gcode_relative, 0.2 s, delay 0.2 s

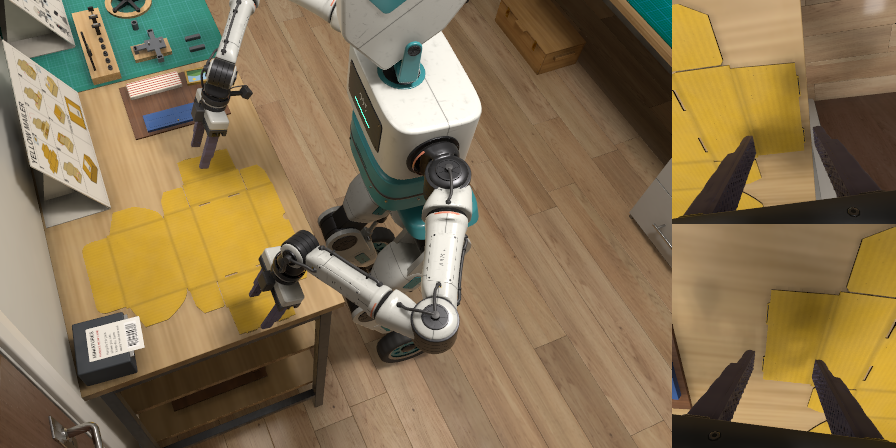R 503 -207 43, 34 9 -94, -8 99 7, 70. L 461 272 52, 34 -4 -94, -8 99 -7, 70. Base. Camera 552 903 1424, -20 -49 -85, -95 30 5

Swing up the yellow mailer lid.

T1 G91 G1 X0.0 Y0.0 Z-0.4
T2 G91 G1 X0.1 Y0.0 Z-0.7 A0.1 B0.0 C-0.1 S70.0
